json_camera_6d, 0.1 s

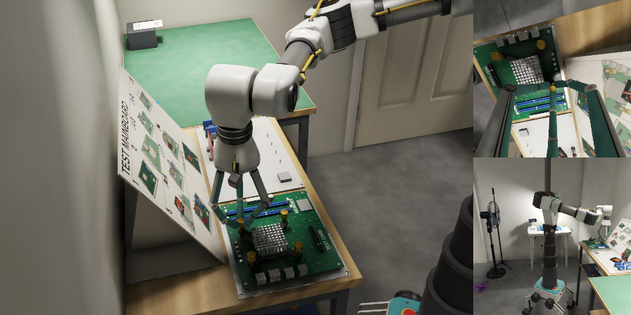R 9 125 877, 6 80 60, -85 -27 45, 10, tips 0 -11 198, 11 4 199, -9 8 199. Camera 681, -6 -80 -60
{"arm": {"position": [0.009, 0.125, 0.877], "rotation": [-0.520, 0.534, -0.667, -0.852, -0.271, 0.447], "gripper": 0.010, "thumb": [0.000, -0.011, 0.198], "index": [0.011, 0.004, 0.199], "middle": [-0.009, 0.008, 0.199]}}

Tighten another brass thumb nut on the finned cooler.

{"arm": {"position": [0.009, 0.124, 0.876], "rotation": [-0.613, 0.499, -0.613, -0.788, -0.329, 0.520], "gripper": 0.013, "thumb": [0.000, 0.007, 0.191], "index": [-0.016, -0.005, 0.187], "middle": [0.013, -0.011, 0.187]}}
